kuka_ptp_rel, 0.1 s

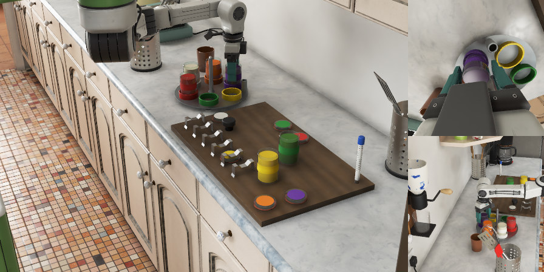R joints -66 77 85 58 -76 -87 42, 844 330 961, 0 0 -100, -57 -82 0, 69. Torso joints 489. Base. Camera -71 -1427 1824, 36 79 -49, 90 -43 -3

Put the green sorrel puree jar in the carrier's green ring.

PTP_REL {A1 -0.08, A2 1.18, A3 -0.93, A4 0.64, A5 -0.53, A6 -1.54, A7 -0.35}
